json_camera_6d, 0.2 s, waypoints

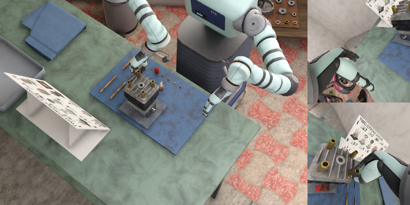R -64 -126 1757, 1 49 87, -93 33 -18, 7, tips 13 25 103, 13 51 105, 5 38 59. L 232 14 1626, 2 48 88, 75 -59 31, 81, tips 13 7 104, 17 -86 105, 3 -86 105. Base. Camera 1719, -2 -48 -87
{"right": {"position": [-0.064, -0.126, 1.757], "rotation": [0.375, 0.807, -0.457, -0.927, 0.330, -0.177], "gripper": 0.007, "thumb": [0.013, 0.025, 0.103], "index": [0.013, 0.051, 0.105], "middle": [0.005, 0.038, 0.059]}, "left": {"position": [0.232, 0.014, 1.626], "rotation": [-0.661, -0.652, 0.371, 0.750, -0.585, 0.308], "gripper": 0.081, "thumb": [0.013, 0.007, 0.104], "index": [0.017, -0.086, 0.105], "middle": [0.003, -0.086, 0.105]}, "base": [0.000, 0.000, 0.000]}

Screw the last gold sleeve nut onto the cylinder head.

{"right": {"position": [-0.064, -0.127, 1.757], "rotation": [0.375, 0.807, -0.457, -0.927, 0.330, -0.177], "gripper": 0.005, "thumb": [0.006, 0.027, 0.103], "index": [0.021, 0.049, 0.105], "middle": [0.005, 0.038, 0.059]}, "left": {"position": [0.232, 0.014, 1.626], "rotation": [-0.661, -0.652, 0.372, 0.750, -0.585, 0.308], "gripper": 0.080, "thumb": [0.013, 0.008, 0.104], "index": [0.017, -0.086, 0.105], "middle": [0.003, -0.086, 0.105]}, "base": [0.000, 0.000, 0.000]}
